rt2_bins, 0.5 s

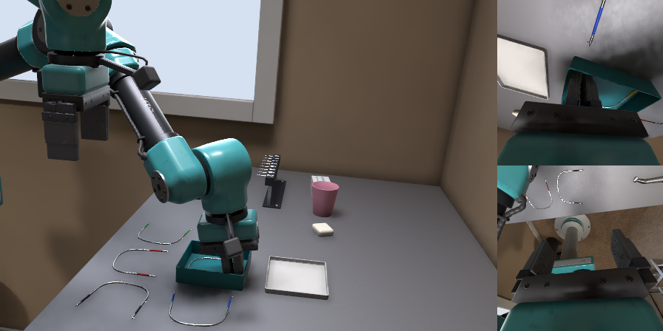R 546 -217 260, 0 0 -100, 0 -100 0, 94. L 759 -101 16, 17 1 -98, -98 -1 -17, 6. Camera 815 -846 443, -6 95 -30, 99 8 6

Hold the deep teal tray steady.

0 128 128 128 128 128 128 0 121 128 167 128 128 128 234
